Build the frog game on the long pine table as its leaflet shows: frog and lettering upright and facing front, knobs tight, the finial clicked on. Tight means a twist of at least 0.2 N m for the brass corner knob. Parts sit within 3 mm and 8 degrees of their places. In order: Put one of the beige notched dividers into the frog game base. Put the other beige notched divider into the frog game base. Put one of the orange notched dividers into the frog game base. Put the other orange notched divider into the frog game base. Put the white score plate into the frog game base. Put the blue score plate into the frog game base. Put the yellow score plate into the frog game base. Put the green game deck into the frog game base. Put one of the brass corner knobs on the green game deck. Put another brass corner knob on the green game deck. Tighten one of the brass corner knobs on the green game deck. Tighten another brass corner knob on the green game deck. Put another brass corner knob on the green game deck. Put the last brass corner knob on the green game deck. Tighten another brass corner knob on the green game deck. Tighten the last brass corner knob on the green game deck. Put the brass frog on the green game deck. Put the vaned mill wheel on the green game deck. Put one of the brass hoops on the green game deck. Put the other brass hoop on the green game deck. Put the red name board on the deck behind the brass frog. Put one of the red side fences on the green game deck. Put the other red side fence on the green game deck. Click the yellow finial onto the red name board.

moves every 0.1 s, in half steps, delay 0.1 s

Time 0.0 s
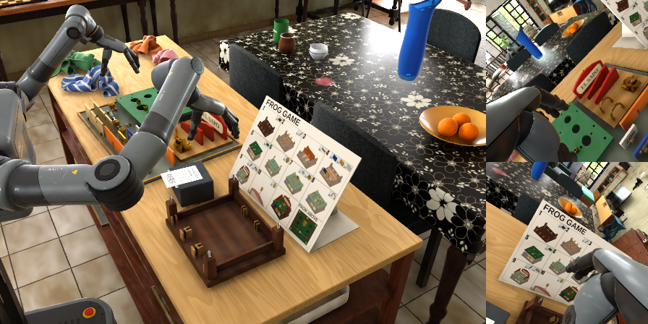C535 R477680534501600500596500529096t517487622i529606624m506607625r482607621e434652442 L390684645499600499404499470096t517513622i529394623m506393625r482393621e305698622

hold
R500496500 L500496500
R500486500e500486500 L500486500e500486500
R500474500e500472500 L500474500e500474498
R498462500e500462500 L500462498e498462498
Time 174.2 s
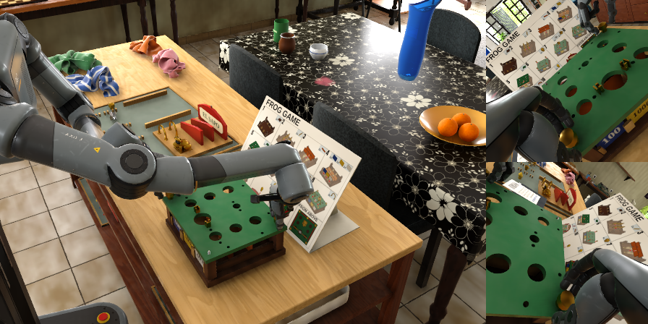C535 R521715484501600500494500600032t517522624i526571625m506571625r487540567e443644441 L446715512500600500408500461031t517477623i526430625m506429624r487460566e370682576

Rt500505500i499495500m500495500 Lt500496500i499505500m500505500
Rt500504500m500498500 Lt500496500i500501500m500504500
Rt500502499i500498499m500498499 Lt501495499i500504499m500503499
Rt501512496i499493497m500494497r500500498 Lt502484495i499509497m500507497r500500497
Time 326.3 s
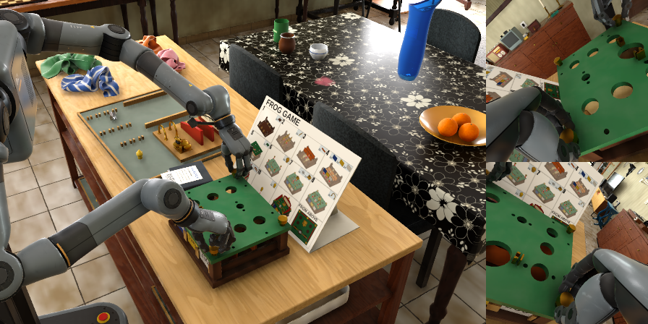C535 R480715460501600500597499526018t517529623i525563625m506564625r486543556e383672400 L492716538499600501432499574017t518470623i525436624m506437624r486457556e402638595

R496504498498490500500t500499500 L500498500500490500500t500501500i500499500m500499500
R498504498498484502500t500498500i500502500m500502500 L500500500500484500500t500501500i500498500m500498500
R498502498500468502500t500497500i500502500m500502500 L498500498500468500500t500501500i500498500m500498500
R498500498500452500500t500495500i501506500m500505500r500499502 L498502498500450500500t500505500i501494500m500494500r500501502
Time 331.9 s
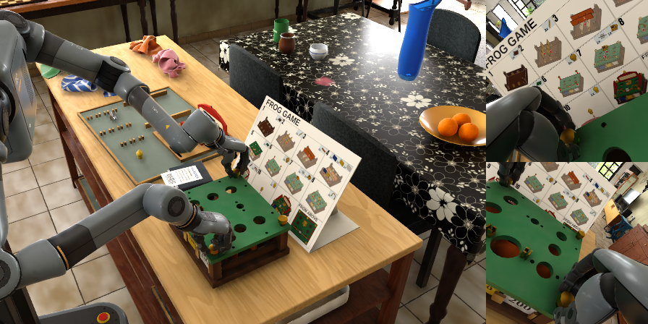C535 R480715460501600501591499541020t517528624i525564625m506565626r487540567e385668396 L492717538500600501423500436016t517470623i525437625m506439624r486457557e402656578

R500500500500504502500t501512497i500494498m500492497r500500499 L500498498500512500500t504468487
R500500500500504500500t502522492i499489496m500487495r500500497 L500498498500526500500
R498500500500506500500t503523492i499489496m500487495 L500498498500546500500e489486543
R498500500500506500500t503524492i499489496m500487495r500500497 L500498498498564500500
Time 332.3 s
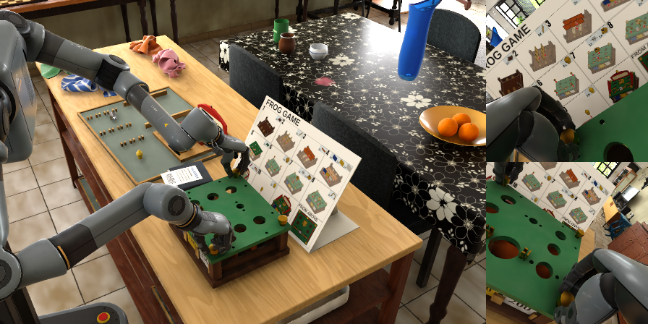C535 R480716460500600501592499538017t516530623i525563624m506564625r487540564e385668396 L492717538500600501412500453016t517470623i525437625m506439624r486457557e400654583

R500498500500506500500t503523492r500500497 L500498498498580500500
Rt504526490i499487496m500485494r500500497 L498498498500586500500
R500500500500502500500t505529488i499486495m500484493r500500497 L498498498500580500500e495460542
Rt505532486i499484494m500482492r500500497 L498498498498566500500
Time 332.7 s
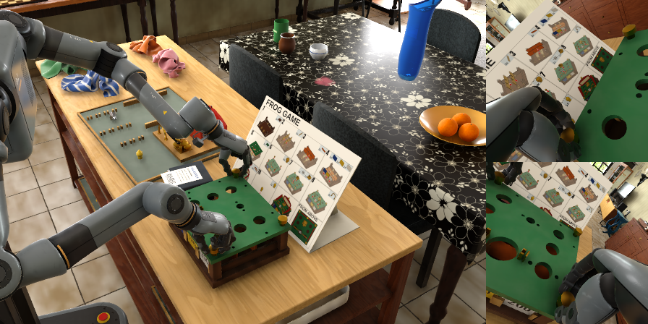C535 R480716460500600501593499536017t516530623i525562624m506563625r487540561e384669397 L492717538500600501401500511015t521470623i525436625m506440624r486457557e397648594

L498498496498538500500t499470487m500512495
Rr500501498
Rm500483492
hold
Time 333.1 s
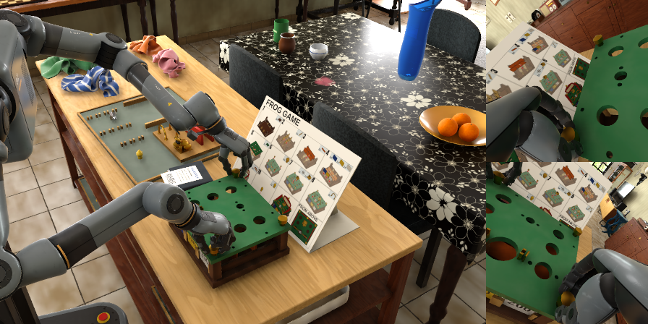C535 R480716460500600501593499535017t516530623i525562624m506563625r487541558e384669397 L492717538500600501404500527015t522469623i525435625m506441624r486457557e397645596

Rr500501499 L500498494500504500500t496471487
L498498494500520500500
R500498498500504500500 L498498494500532500500
R500498500500524500500t506532486r500501499 L498498494500524500500t495471487
R500500500500546500500
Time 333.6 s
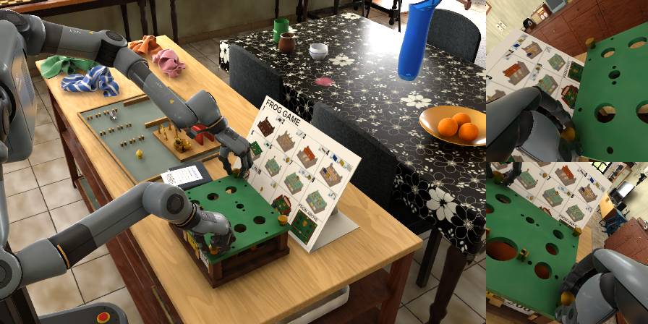C535 R480716460500600501594499535017t516530623i525562624m506563625r487542557e384669397 L492717538500600501408500539015t522469623i525435625m506441624r486457557e398643597

R500500500498562500500
R500498498498566500500 L498498494t493471487
R500498496500542500500t511532486i499487495e502522534
R500498496500516500500
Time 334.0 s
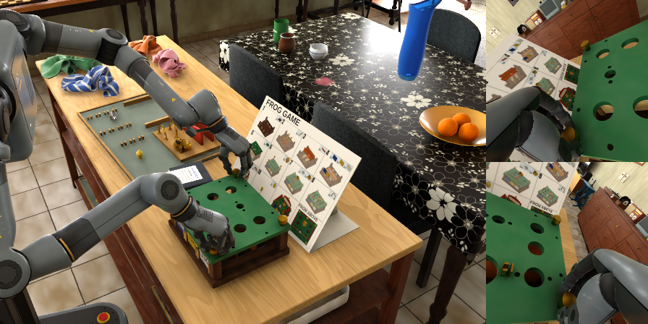C535 R480716461501600500600499490016t511530623i525560624m506565625r486543556e383679409 L492717539500600501409500542015t519469623i525435625m506441624r486457557e398642597

L498498494
Rt514533486m500480491 Lt506473489i498521492m500510495
Rt511525491i499491497m500485494 Lt507481494i499516495m500507497
Rt504509498i500497499m500495498 Lt504495499i500505499m500502499
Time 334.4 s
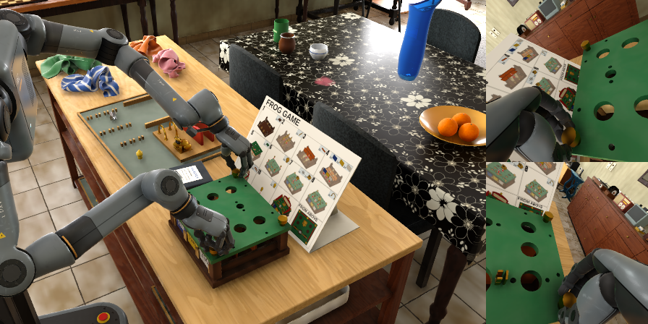C535 R480716461501600500599499487016t511530623i525560624m506565625r486543556e383679410 L493717539500600501410500543008t506464620i525436625m506443624r486457557e399642597

R498496494t499500500i500501500m500501500 L493496492t502502501i500499500m500499500
Rt499499500i500501500m500501500 L493494492t502503501i500498500m500498500
R498492494t499499500i500501500m500502500 L495492492t502503501i500498500m500498500
R498482496t499499500i500502500m500502500 L496480494t502503500i500498500m500498500
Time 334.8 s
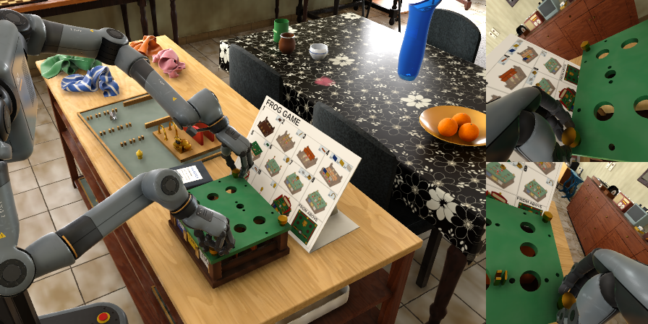C535 R480715461501600500599499487020t512528623i525562624m506566625r486543556e383679410 L492717539500600501410500543014t507467621i525434625m506441624r486457557e399642597

R498470498500498500500t500495500i500505500m500505500r500499502 L496468496t503505500i500495500m500494499r500501501
R500458496500494500500t503493500i501508500r500499505 L492460507500500502500t507512501i501490500m500486499r500501505
R504452494500490500500t504495500m500503499r500499505 L486462523500504502500t507517502i501486500m500481500
R513460487500478500500t504498500i500504500r500499505 L468480552500510500500t505518502i502484500m500481501r500501505e471468546
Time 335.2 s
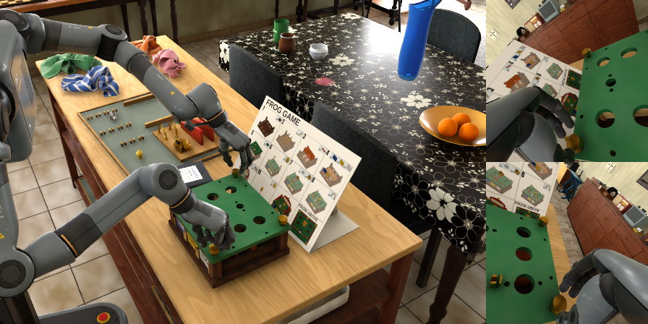C535 R480708459501600500599499489032t513522623i526569624m506571625r487541560e385678408 L491709538500600500410500544033t512477622i526426625m506429624r487458559e397637601

R519472481500468500500t503500500r500499505 L451502580500514500500t503512501i501490500r500501505
R520478477500464500500r500499505 L442510592500518502500i500496500m500495500
R520480475500462500500 L438512592500520502500r500501503
R522480472500462500500 L440512590500520500500t501501500r500501502
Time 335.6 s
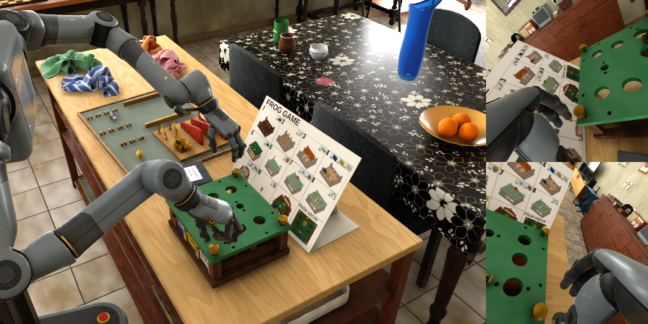C535 R485702455501600500599499513034t516522623i526571624m506571624r487540566e387671400 L481709556500600501416500554060t516491624i527414625m506415625r487459565e386631614

R522480468500464500500 L440514590500520502500
R522480470500464500500 L440514592500520502500
R522482472500464500500 L440514592500520502500
R520480475502464500500 L440514592500518502500
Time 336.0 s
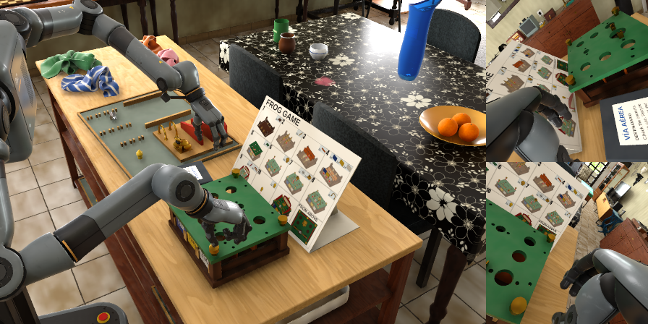C535 R489698448500600500591500541034t516522623i526571624m506571624r487540567e391664394 L467712576500600500425500566061t517492624i527414625m506415625r487460567e373625622

R520480473502462500500 L438514594500518502500
R522480472500462500500 L440512592500520502500e453492515
R522480472500464500500 L440514592500520502500e461496511
R522480472500464500500 L444522588500518502500e466508506
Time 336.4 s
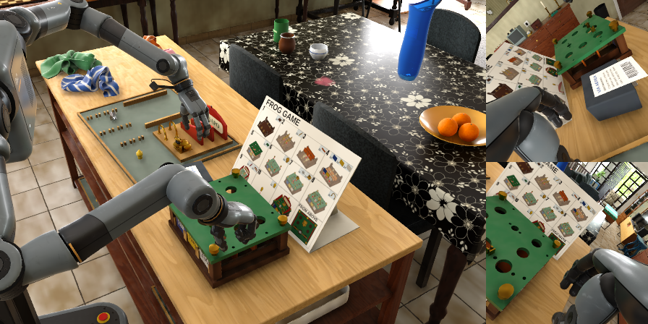C535 R494693443501600500576500565034t516522623i526571624m506571624r487540567e396656390 L455714596500600500436500577061t517492624i527414625m506415625r487460567e362624625

R522480472500462500500 L451530578500516502500e478514504
R522480472500462500500 L467540548500512502500e496520498
R522482474500464500500 L485542521
R522482472500464500500 L496526506
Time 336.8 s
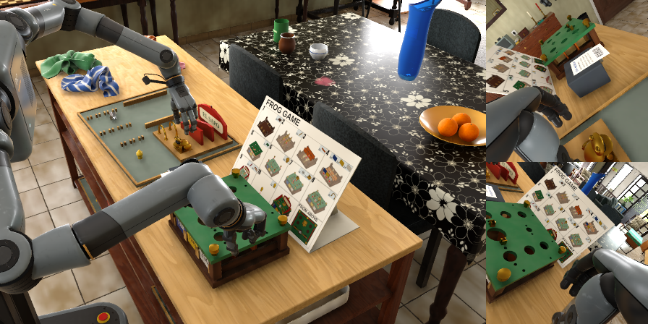C535 R498689437501600500557500582034t516522623i526571624m506571624r487540567e402653391 L446720609500600500444500583061t517492624i527414625m506415625r487460567e360626626

R520486473500464500500
R518492477500468500500 L500500500
R515502483500476500500
R507506491500488500500 L500500500
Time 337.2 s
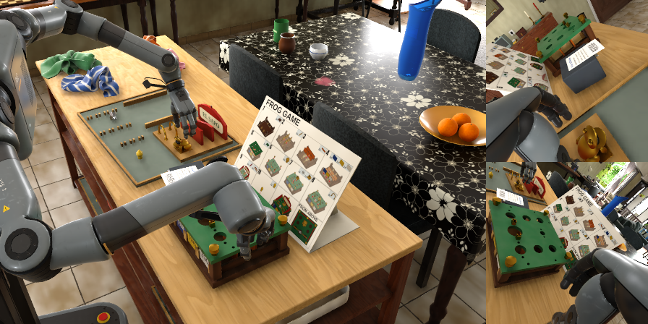C535 R503687431501600500534500594034t516522623i526571624m506571624r487540567e410649394 L446724610500600500444500583061t517492624i527414625m506415625r487460567e360628625

hold
hold
hold
L500512500
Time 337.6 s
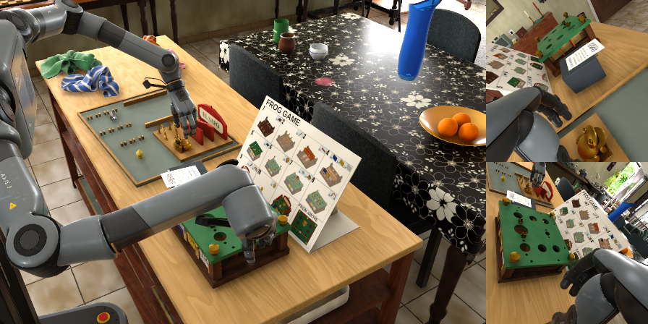C535 R504687430501600500528500596034t516522623i526571624m506571624r487540567e412649395 L446724610500600500444500583061t517492624i527414625m506415625r487460567e360628625

L502526500
L500534500
L500536500
L500536500
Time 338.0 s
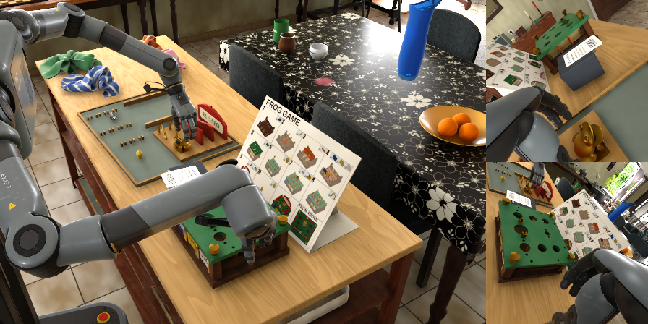C535 R504687430501600500529500596034t516522623i526571624m506571624r487540567e412649395 L446729610499600500444500583061t517492624i527414625m506415625r487460567e362633624

L500534498
L498532500500500500500
L498528500
L500516500
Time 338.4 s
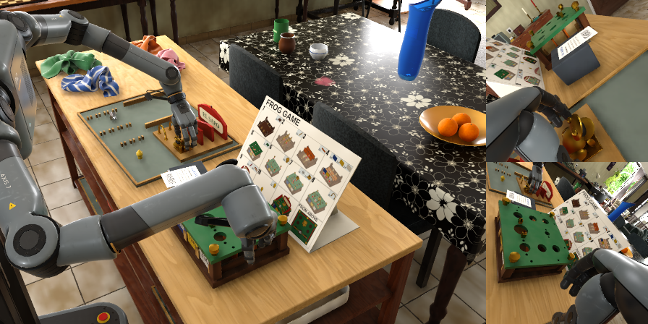C535 R504687430501600500529500596034t516522623i526571624m506571624r487540567e412649395 L446737610499600500444500583061t517492624i527414625m506415625r487460567e364638622

L500506500
hold
hold
Lt500498500i500501500m500503500
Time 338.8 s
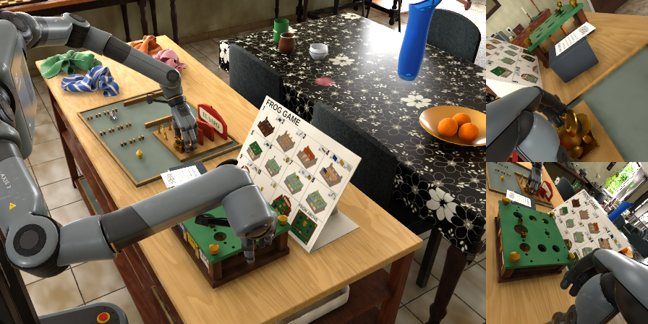C535 R504687430501600500529500596034t516522623i526571624m506571624r487540567e412649395 L446738610499600500444500583061t517492624i527414625m506415625r487460567e364638622

Lt500495500i500503500m500505500
Lm500505500
Lt500496500i500503500m500505500
Lt500496500i500504500m500505500
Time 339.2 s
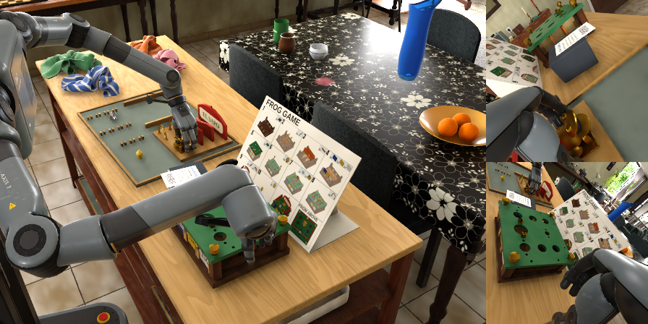C535 R504687430501600500529500596034t516522623i526571624m506571624r487540567e412649395 L446738610499600500444500583053t517488624i527417625m506420625r487460567e364638622

Lt500496500m500505500
Li500505500m500502500
Lt500501500i500505500m500500499
Li499506500
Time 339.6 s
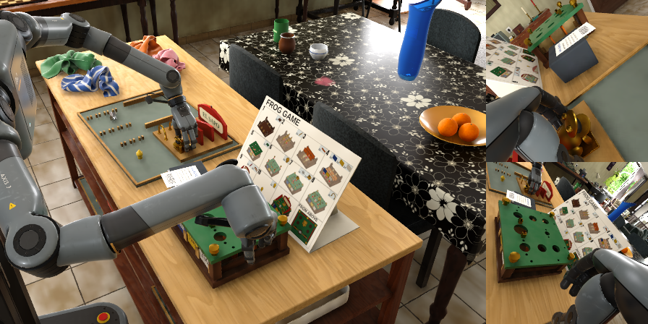C535 R504687430501600500529500596034t516522623i526571624m506571624r487540567e412649395 L446738610500600500444500583048t517486624i526422625m506422625r487460567e364638622

Li499506500
Lt500494499i500503499m500503500
Lt501486498i500505498m500506499r500500498
Lt501479497i499508498m500509499r500500497
Lt501479497i499510498m500509498
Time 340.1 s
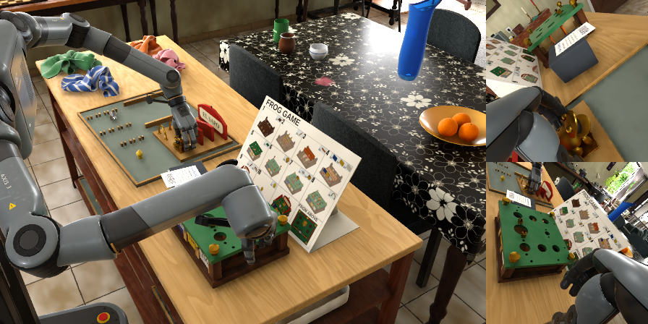C535 R504687430501600500529500596034t516522623i526571624m506571624r487540567e412649395 L446738610499600500444500583045t517485623i526424624m506423624r487460565e364638622

Li499511499m500510498r500500497
Lr500500497
Lt502480496i499511498
Lr500500497
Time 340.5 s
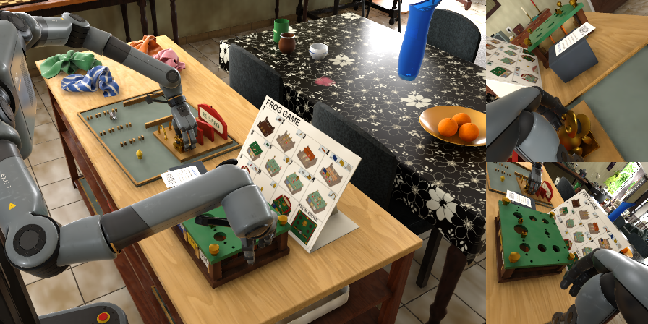C535 R504687430501600500529500596034t516522623i526571624m506571624r487540567e412649395 L446738610499600500444500583044t516485624i526425625m506424624r487460561e364638622

hold
L500496500
L500482500r500499498
L500464500e495472510
L500442502e489458515
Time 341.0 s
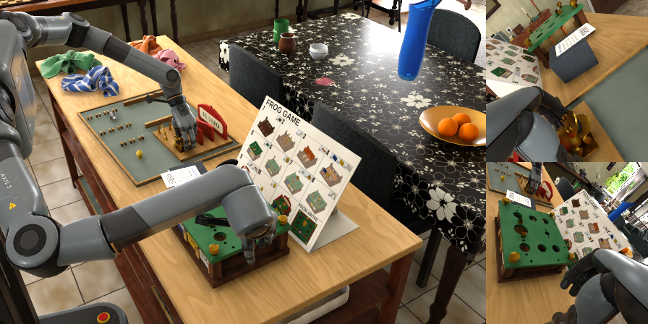C535 R504687430501600500529500596034t516522623i526571624m506571624r487540567e412649395 L446736610500600500444500583044t516485623i526425625m506424624r487459559e363635623

L500422498r500499498e483452517
L503408492e481448515
L509406479e487450511
L523422454
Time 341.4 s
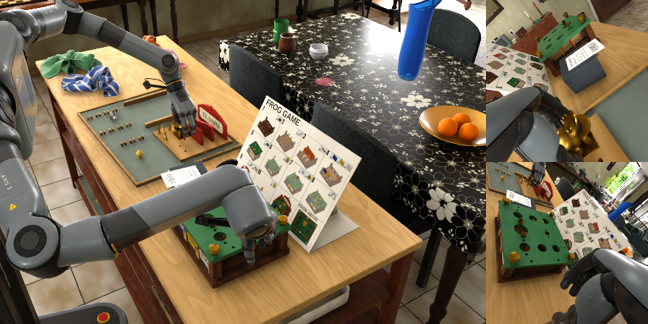C535 R504687430501600500529500596034t516522623i526571624m506571624r487540567e413649395 L446721609500600500444500583044t516485623i526425625m506424624r487458557e360627625

L535446429498502500500
L542466415
L546480409
L546490409500502500500e551508484
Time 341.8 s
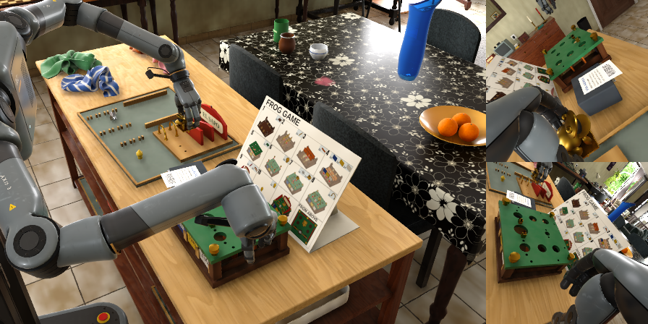C535 R504687430501600500529500596034t516522623i526571624m506571624r487540567e413649395 L454708593499600500445500583044t516485623i526425625m506424624r487458556e365623625

L546496409e557510480
L546498409e555508478
L544498409498502500500e556512474
L546496407e556512470
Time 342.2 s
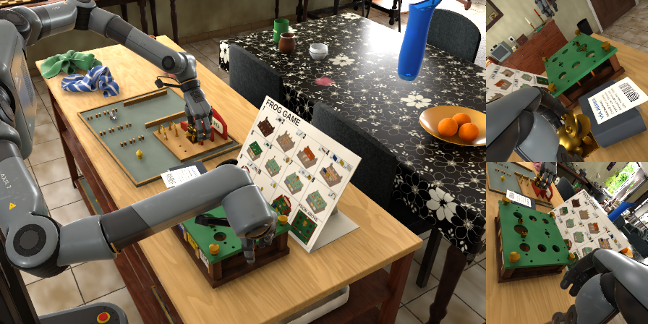C535 R504687430501600500529500596034t516522623i526571624m506571624r487540567e412649395 L464707572499600500446500584044t516485623i526425625m506424624r487458556e378625619

L546498407e560514464
L546498407500502498500e559514460
L544498409e557512456
L544498409e559512450
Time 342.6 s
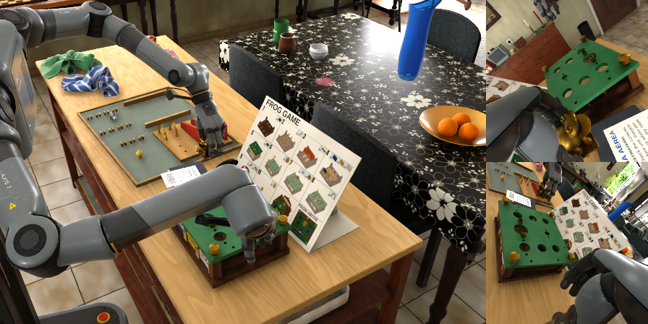C535 R504687430501600500529500596034t516522623i526571624m506571624r487540567e412649395 L473707554499600499447500585044t516485623i526425625m506424624r487458556e388627613

L546496407500502500500e558512442
L544498409e558512436
L546498409500502498500e553510432
L546498407
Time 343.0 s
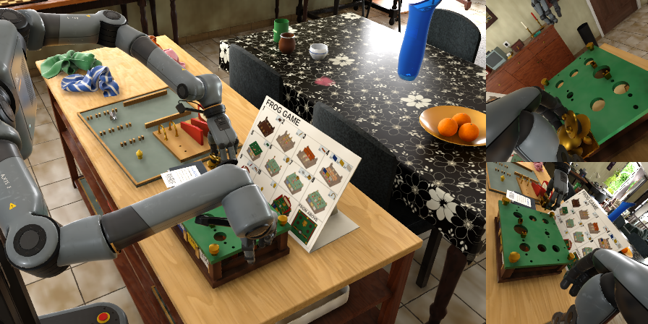C535 R504687430501600500529500596034t516522623i526571624m506571624r487540567e412649395 L483707534498600500448499586044t516485623i526425625m506424624r487458556e401630600

L546498409
L544498411500502498500
L540502419
L528514444
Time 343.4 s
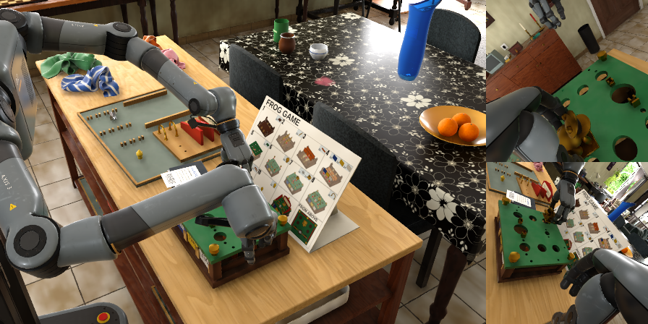C535 R504687430501600500529500596034t516522623i526571624m506571624r487540567e412649395 L494708511499600500450500586044t516485623i526425625m506424624r487458556e413634576

L514524473
L503518492
L500504500
hold
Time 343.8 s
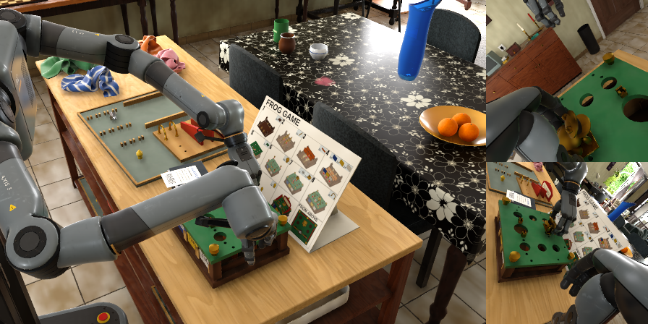C535 R504687430501600500529500596034t516522623i526571624m506571624r487540567e412649395 L497711505499600500450500586044t516485623i526425625m506424624r487458556e414637570

hold
L500506502
L500514502502500500500
L500514502
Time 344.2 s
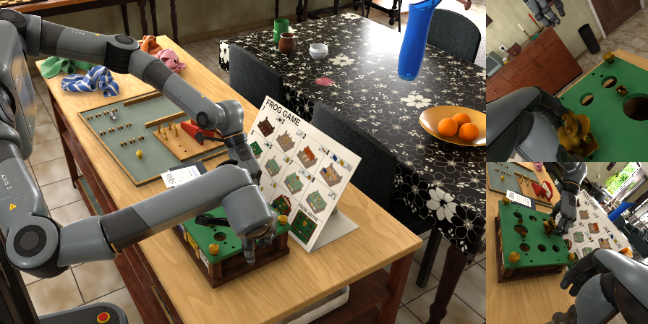C535 R504687430501600500529500596034t516522623i526571624m506571624r487540567e413649395 L497713505499600500449500586044t516485623i526425625m506424624r487458556e413637570

L498510502e504498494
L498506502
L500506500
hold
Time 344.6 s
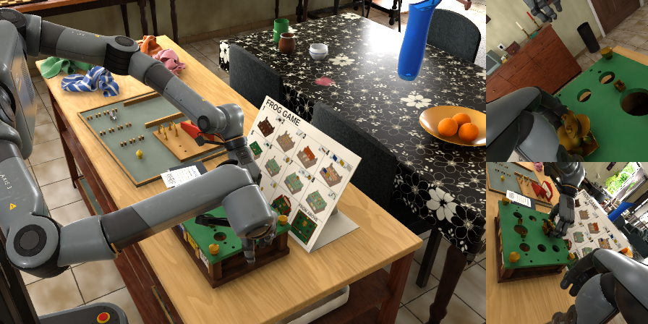C535 R504687430501600500529500596034t516522623i526571624m506571624r487540567e412649395 L497715505500600501450499586044t516485623i526425625m506424624r487458556e414638568

L500500500
hold
hold
L498504500
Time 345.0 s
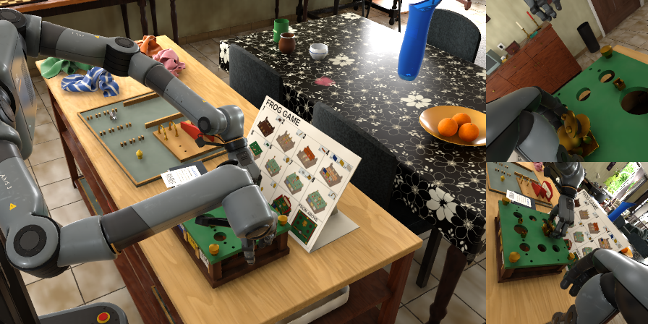C535 R504687430501600500529500596034t516522623i526571624m506571624r487540567e412649395 L497715505500600501450499586044t517485623i526425625m506424624r487458556e414638568

L500510498502500500500t503479497m500510497r500499500
hold
hold
hold
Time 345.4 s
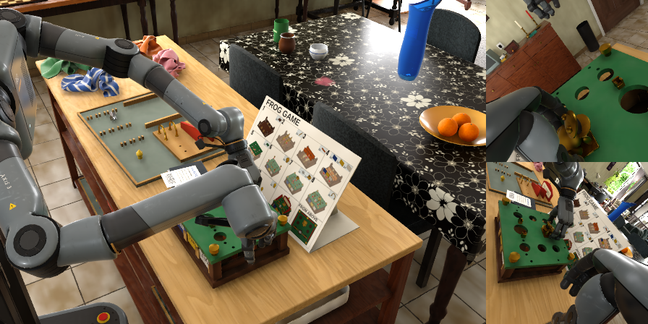C535 R504687430501600500529500596034t516522623i526571624m506571624r487540567e412649395 L497717505500600502450499586044t517485624i526425625m506424624r486457556e414638567

Lt501489499i500505500m500505499
Lt500500499i500501500m500501500
L498498500t500501500i500499500m500499500
L498494502t500501500i500498500m500498500
L500480502t500501500i500498500m500498500
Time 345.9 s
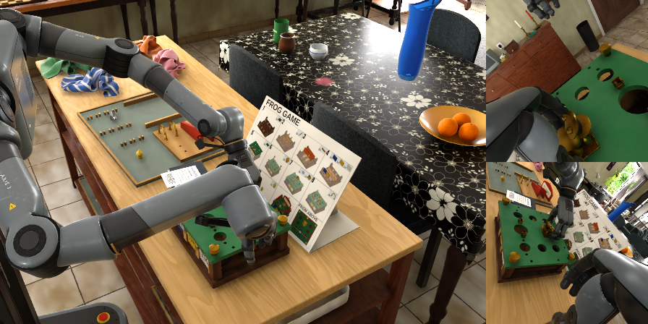C535 R504687430501600500529500596034t516522623i526571624m506571624r487540567e412649395 L497716505500600502450499586048t517487624i526423625m506423624r486457556e414638568

L500466500t500502500i500497500m500497500
L500456500t500506500i501492500m500493500r500501504
L500450500t500505500r500501505
L498450500t500503500m500495500r500501505
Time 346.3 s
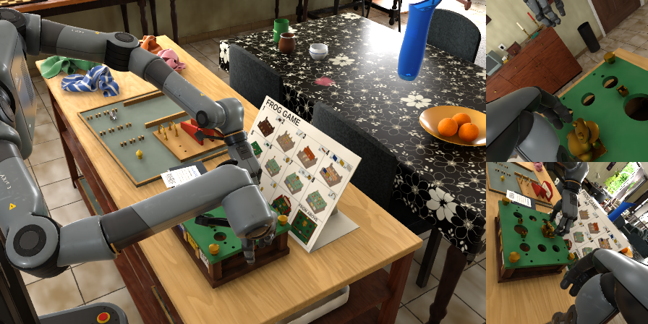C535 R504687430501600500529500596034t516522623i526571624m506571624r487540567e412649395 L497707505500600501450499586058t517491624i527417625m506417624r487458559e414634571

L500456500r500501505
L500474500r500501505
Lr500501504
hold
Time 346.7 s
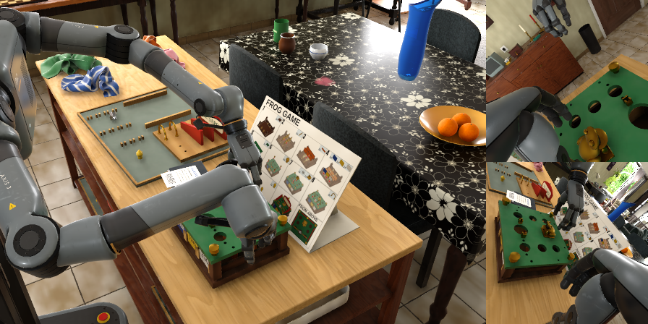C535 R504687430501600500529500596034t516522623i526571624m506571624r487540567e412649395 L497701505500600502449499586061t517492624i527415625m506415624r487459565e414631574

Lr500500501
hold
Le498518498
Le492540497
Le487552493
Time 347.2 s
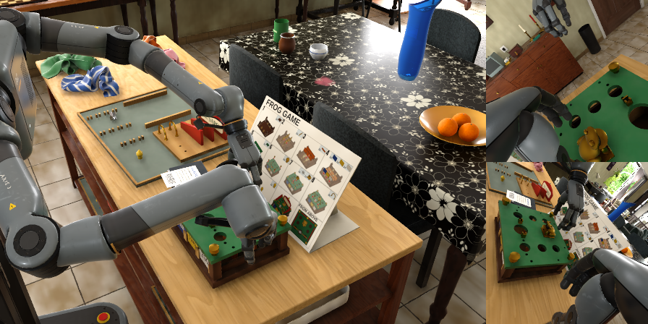C535 R504687430501600500529500596034t516522623i526571624m506571624r487540567e412649395 L497701505499600501450498586061t517492624i527415625m506415624r487459566e413635573

Le483554489
Le483554481
L500502502e482550477
Le484548471
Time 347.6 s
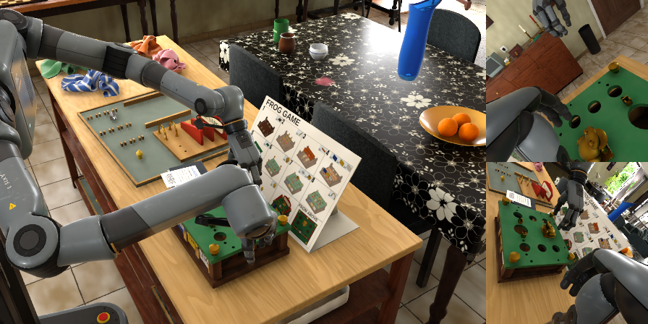C535 R504687430501600500529500596034t516522623i526571624m506571624r487540567e412649395 L497701505500600501450499586061t517492624i527415625m506415624r487459566e409647570

Le484544467
Le488528475
L498500500
hold
